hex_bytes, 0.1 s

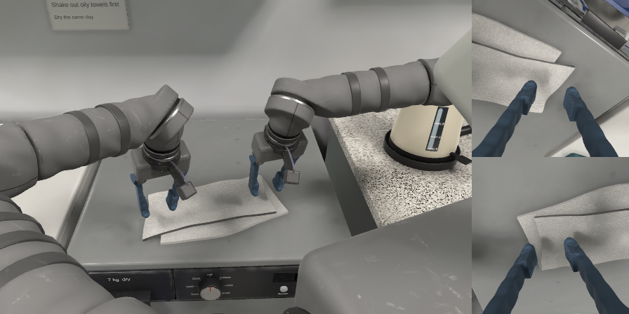R 68 573 717, -12 95 28, -94 -2 -33, 40. L -158 568 645, -17 96 22, -90 -5 -44, 40. Camera 1497, 0 57 82, 100 0 0

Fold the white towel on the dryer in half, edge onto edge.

83180A86C800800800AC680D84286D8827E383EACF
